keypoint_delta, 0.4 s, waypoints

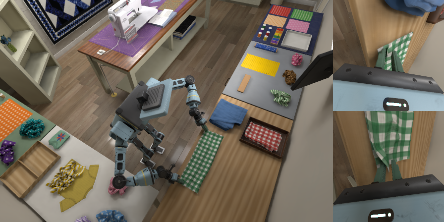R 0 1550 372, 70 68 -21, 65 -74 -20, 17. L 249 1551 835, 52 68 -51, 49 -73 -47, 17. Base. Camera 1576, -6 82 56, 100 8 0

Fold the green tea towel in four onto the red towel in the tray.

R501496500494506502506493498 L500495500505493495496506504
